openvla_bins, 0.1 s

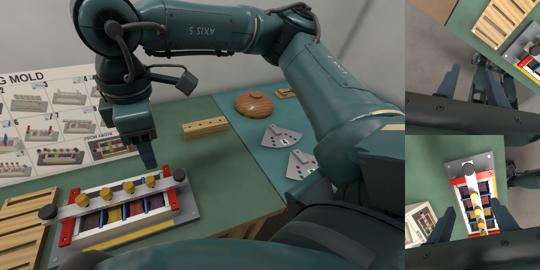R -104 27 336, 0 72 70, 32 66 -68, 60. L -422 161 160, 0 72 69, 75 -46 48, 42. Base. Camera 469, 0 -72 -69

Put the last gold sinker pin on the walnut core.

149 121 131 128 128 128 138 128 128 128 128 128 128 97 128 128 128
